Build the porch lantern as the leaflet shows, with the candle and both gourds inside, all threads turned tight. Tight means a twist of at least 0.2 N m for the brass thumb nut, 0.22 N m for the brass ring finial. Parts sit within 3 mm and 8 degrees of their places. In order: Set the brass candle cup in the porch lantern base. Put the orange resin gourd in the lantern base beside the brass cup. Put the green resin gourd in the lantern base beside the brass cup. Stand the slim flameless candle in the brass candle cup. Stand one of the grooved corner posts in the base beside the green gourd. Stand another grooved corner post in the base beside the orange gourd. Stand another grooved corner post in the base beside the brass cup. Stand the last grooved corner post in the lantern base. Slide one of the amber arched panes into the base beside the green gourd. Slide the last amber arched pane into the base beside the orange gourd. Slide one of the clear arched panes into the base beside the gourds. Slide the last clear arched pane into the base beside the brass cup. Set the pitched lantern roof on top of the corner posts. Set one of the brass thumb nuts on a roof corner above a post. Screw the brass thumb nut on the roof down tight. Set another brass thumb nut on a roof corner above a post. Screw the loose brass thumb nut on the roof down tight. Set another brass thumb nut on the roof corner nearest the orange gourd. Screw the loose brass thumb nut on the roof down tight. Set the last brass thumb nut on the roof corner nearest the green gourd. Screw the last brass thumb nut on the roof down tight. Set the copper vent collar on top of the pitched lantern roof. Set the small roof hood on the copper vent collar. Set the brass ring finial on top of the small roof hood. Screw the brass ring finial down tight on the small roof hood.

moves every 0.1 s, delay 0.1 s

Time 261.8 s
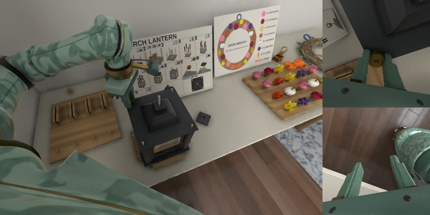C555 R608598239500600500448500414048e628538170 L476596316499600500466500406023e407563313 E524555

L500500499500548499500
L500500499500537499500e505514497
L500500499500523499513
hold
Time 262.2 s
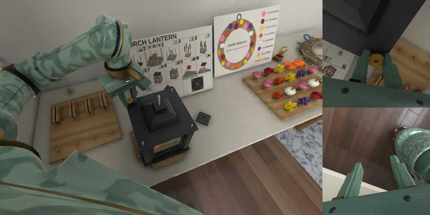C555 R608597239500600500448500414048e628538170 L475596316499600500418499443026e409568312 E524555

hold
L500500500500500500500
L500500500500493500500
L500499499500479500500
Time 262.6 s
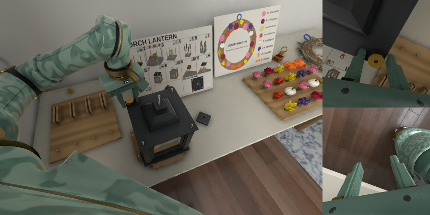C555 R608597239500600500448500414048e628538170 L476596316500600500416500446036e409569311 E524555

L500499499500464500500
L500499500499454501500
L500500500499448501500e496488502
L500499500500446501500
